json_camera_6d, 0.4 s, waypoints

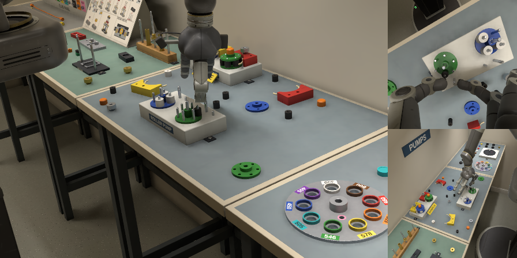R 12 -80 1340, -1 90 43, -5 -43 90, 20, tips 0 -23 158, 30 124 157, 0 20 160, -30 123 158. Base. Camera 602, -10 -89 -44
{"arm": {"position": [0.012, -0.080, 1.340], "rotation": [-0.999, 0.014, -0.051, -0.053, -0.432, 0.900], "gripper": 0.020, "thumb": [0.000, -0.023, 0.158], "index": [0.030, 0.124, 0.157], "middle": [0.000, 0.020, 0.160], "ring": [-0.030, 0.123, 0.158]}, "base": [0.000, 0.000, 0.000]}

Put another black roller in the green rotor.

{"arm": {"position": [0.046, -0.120, 1.422], "rotation": [-0.991, 0.017, 0.132, 0.111, -0.442, 0.890], "gripper": 0.020, "thumb": [0.000, -0.023, 0.158], "index": [0.030, 0.125, 0.156], "middle": [0.000, 0.020, 0.160], "ring": [-0.030, 0.124, 0.157]}, "base": [0.000, 0.000, 0.000]}
